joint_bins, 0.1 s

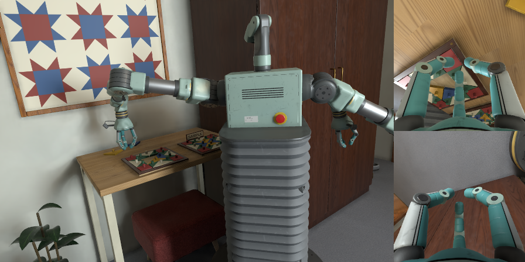R joints 14 60 -19 141 162 160 76, 320 -384 6, 14 -25 -96, 16 96 -23, 22, tips 0 -19 146, 16 9 146, -16 9 146. L joints 63 127 -88 99 -99 80 -7, 80 682 74, 0 0 -100, 69 72 0, 22, tips 0 19 147, 16 -10 146, -17 -10 146. Torso joints 256. Base. Camera -1067 -23 462, 93 27 -26, 25 -96 -9

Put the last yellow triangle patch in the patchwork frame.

129 128 128 128 128 128 128 39 128 128 128 128 128 128 128 128 128 124 115 133 103 130 135 126 40 128 128 128 128 128 128 128 128 128 127 128 128 128
